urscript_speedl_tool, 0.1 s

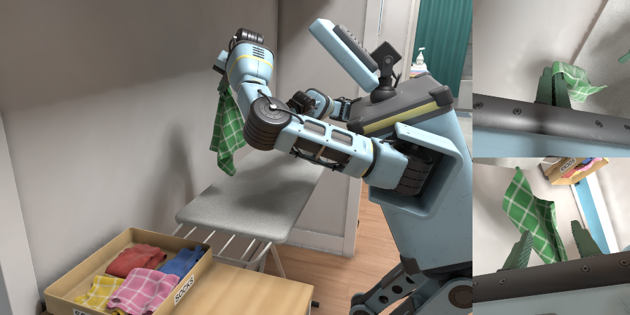R 92 345 1297, -75 35 -57, 54 -17 -82, 59. L -46 189 1240, -38 69 62, 86 51 -4, 2. Base. Camera 1466, 0 33 95, 100 1 0

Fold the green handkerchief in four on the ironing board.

speedl(in_tool([-0.018, 0.006, 0.023, 0.08, -0.10, 0.09]), a=5) # right
rq_move(117) # right
speedl(in_tool([0.000, 0.000, 0.000, 0.00, 0.00, 0.00]), a=5) # left
rq_move(253) # left
set_base([0.000, 0.000, 0.00])
